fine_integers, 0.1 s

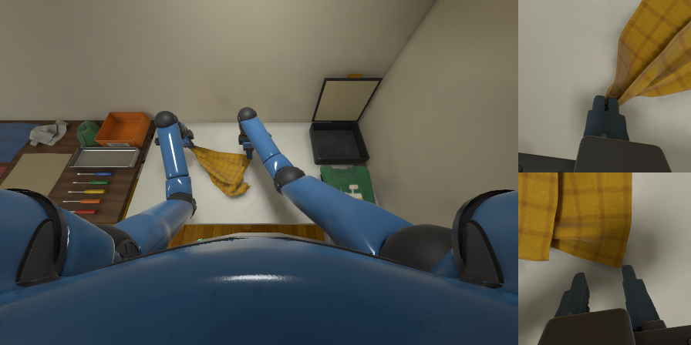R 577 48 65, -10 0 -99, 99 0 -10, 38. L 599 339 99, 22 -1 -97, -94 -28 -21, 2. Base. Head 0 63. Camera 94 1 796, 45 0 -89, 0 -100 0
57653,4849,6528,-21693,-21676,1158,3844,59862,33863,9856,-23998,18031,-2825,207,0,0,0,25,10983

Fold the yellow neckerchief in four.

57686,5657,6288,-21625,-21630,1251,3844,59907,34367,9418,-23096,19208,-2464,349,1,-10,-2,25,10982
